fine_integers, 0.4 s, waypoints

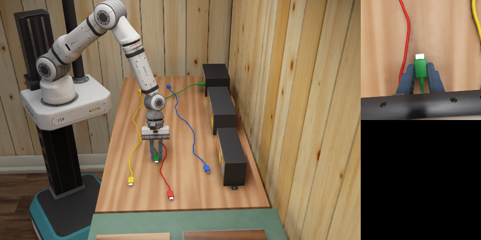R 529 218 18, 29 -18 -94, -52 -85 1, 21. Base. Camera 1619 -412 935, -71 49 -51, 57 82 0
52938,21763,1771,28913,-8089,5013,2065,0,0,0

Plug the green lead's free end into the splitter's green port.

52957,21770,2741,28914,-8078,5014,0,10,0,1
